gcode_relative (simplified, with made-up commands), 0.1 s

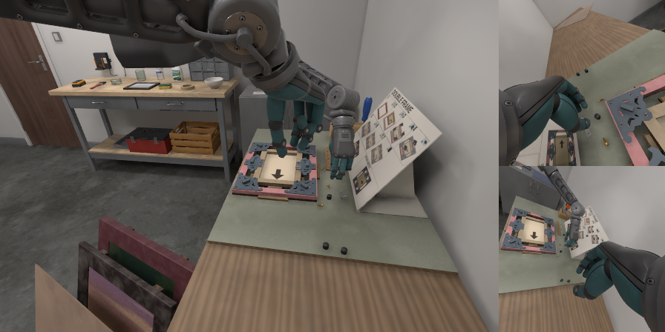R 381 -400 1193, 0 0 -100, 58 82 0, 25, tips 15 27 125, 24 67 126, 6 67 125, -10 40 66. L 501 -79 945, -4 5 -100, -13 99 5, 21, tips 15 -29 124, 23 -65 126, 6 -65 125, -10 -40 66. Base. Camera 402 -797 1392, -20 83 -52, 98 20 -5

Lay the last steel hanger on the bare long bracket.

T1 G91 G1 X0.0 Y0.0 Z0.0 A0.0 B0.0 C0.0 S25.2
T2 G91 G1 X12.5 Y-4.6 Z-11.8 A0.2 B-0.1 C1.9 S20.9
